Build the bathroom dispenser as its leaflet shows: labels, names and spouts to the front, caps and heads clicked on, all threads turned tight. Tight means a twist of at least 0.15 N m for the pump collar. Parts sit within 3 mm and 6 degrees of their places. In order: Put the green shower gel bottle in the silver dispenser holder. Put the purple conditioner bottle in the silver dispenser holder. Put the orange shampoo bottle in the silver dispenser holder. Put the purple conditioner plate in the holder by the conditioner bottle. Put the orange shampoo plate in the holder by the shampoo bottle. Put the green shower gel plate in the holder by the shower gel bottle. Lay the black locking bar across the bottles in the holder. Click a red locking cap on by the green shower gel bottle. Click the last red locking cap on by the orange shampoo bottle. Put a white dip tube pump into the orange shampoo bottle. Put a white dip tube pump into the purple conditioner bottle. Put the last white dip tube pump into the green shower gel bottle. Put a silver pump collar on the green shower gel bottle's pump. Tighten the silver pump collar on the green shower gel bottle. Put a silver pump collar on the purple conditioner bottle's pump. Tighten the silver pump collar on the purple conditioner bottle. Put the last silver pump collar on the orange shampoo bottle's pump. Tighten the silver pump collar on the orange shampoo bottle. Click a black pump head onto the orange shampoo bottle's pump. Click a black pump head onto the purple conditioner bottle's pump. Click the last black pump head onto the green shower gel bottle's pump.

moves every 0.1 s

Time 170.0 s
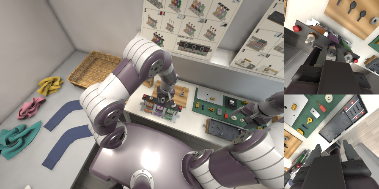C559 R632652301500600501560501420074e593545272 L533664337500600499599501511032e502552309

L499502500500443500500
L499503500500443499500
L499503499501443499500
L499502499501443500500
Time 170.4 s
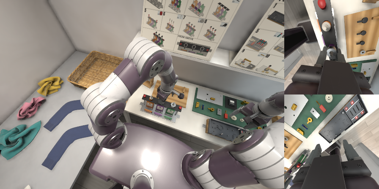C559 R632652301500600501560501420074e593545272 L533666337500600499559500581032e502553310

L499501500500443500500
L499501500500443499500
L499500500500443499500
L498501499500447500500
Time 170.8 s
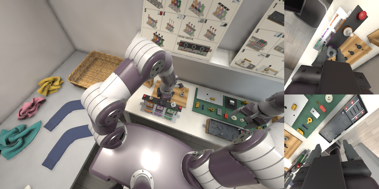C559 R632652301500600501560501420074e593545272 L533666337500600500480500598032e503553310

L498502499500466500500
L499502499500491500500
L499502499500523500500
L499500500500547500500
